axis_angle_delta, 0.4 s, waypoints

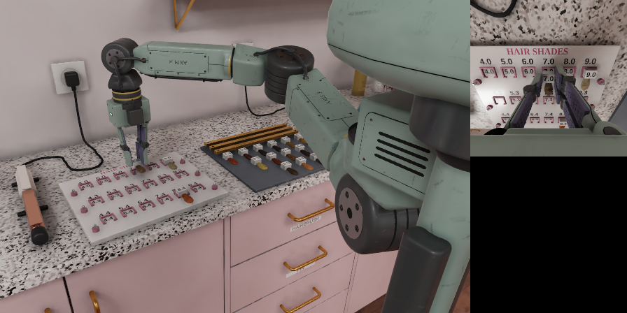R 818 133 54, -1 0 -100, -1 -100 0, 21. Base. Camera 0 416 476, 73 -52 -45, -58 -82 1

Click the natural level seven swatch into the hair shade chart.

position: 0.1 0.0 -1.8; rotation: 0.66 -0.29 0.70 0.7; gripper: 1.2
base: 0.0 0.0 0.0
